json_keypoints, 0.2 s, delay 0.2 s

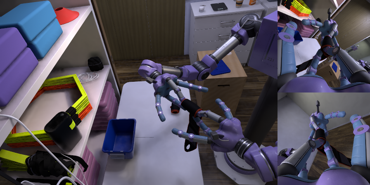R 705 -83 530, 0 99 -14, 0 -14 -99, 0, tips 0 -10 182, 116 0 177, 3 9 183, -129 0 171. L 705 -3 531, 0 -99 -14, -1 -14 99, 1, tips 0 10 181, 117 0 177, 5 -11 181, -117 0 177. Camera 1078 303 1140, -30 -66 -69, -83 54 -15
{"right": {"points": [704.8, -202.1, 546.8, 705.2, -81.9, 540.4, 705.2, -84.6, 520.5], "thumb": [0.0, -9.9, 181.6], "index": [115.9, 0.2, 176.9], "middle": [3.1, 9.2, 183.4], "ring": [-129.2, 0.1, 171.0]}, "left": {"points": [704.9, 115.6, 547.4, 705.2, -4.8, 541.4, 705.3, -1.8, 520.2], "thumb": [0.0, 9.8, 180.6], "index": [116.9, -0.1, 176.6], "middle": [4.5, -11.3, 181.0], "ring": [-117.2, -0.1, 176.5]}}

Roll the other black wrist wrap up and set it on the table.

{"right": {"points": [704.8, -202.3, 546.8, 705.1, -82.1, 540.3, 705.2, -84.8, 520.5], "thumb": [0.0, 3.6, 174.2], "index": [116.3, 0.1, 176.7], "middle": [0.4, -9.9, 174.2], "ring": [-129.9, 0.1, 170.0]}, "left": {"points": [705.0, 115.8, 548.3, 705.2, -4.4, 541.3, 705.3, -1.6, 521.5], "thumb": [0.0, 2.9, 176.7], "index": [129.3, -0.1, 169.9], "middle": [-0.4, -0.7, 175.8], "ring": [-128.7, -0.1, 170.5]}}
